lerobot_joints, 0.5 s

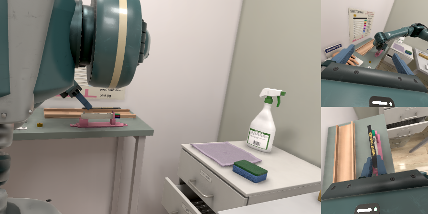R joints 89 21 -105 85 -115 110 142, 516 -214 79, 12 -68 -73, -98 -17 0, 15. L joints 18 21 5 136 -106 77 -13, 416 115 272, 53 -83 -18, -84 -54 4, 110. Torso joints 346. Camera -452 -138 318, 91 -34 -22, -32 -94 13
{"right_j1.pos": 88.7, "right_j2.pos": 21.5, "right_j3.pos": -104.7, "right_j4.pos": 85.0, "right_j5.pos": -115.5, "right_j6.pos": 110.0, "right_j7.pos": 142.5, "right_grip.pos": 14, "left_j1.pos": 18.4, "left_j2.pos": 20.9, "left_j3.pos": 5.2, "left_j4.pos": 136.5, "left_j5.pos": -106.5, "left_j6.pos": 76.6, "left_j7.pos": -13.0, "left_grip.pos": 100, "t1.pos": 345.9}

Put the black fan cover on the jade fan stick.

{"right_j1.pos": 88.9, "right_j2.pos": 20.3, "right_j3.pos": -105.9, "right_j4.pos": 83.4, "right_j5.pos": -113.0, "right_j6.pos": 110.1, "right_j7.pos": 145.3, "right_grip.pos": 7, "left_j1.pos": 18.5, "left_j2.pos": 21.0, "left_j3.pos": 5.2, "left_j4.pos": 136.6, "left_j5.pos": -106.4, "left_j6.pos": 76.6, "left_j7.pos": -12.8, "left_grip.pos": 100, "t1.pos": 346.3}
